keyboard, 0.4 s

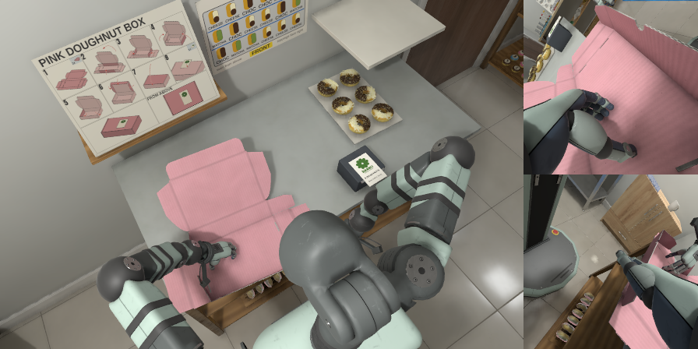R 159 1152 359, 13 99 6, -88 14 -45, 25, tips 47 87 62, 22 121 81, 4 129 86, -15 121 82. L -205 1168 354, -13 99 -8, -82 -15 -55, 60, tips 13 -3 105, 17 -76 105, 3 -75 105, -10 -76 102. Base. Camera 1987, -6 86 50, 100 7 0

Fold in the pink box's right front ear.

R> x1 L> x2 index 0 1 1
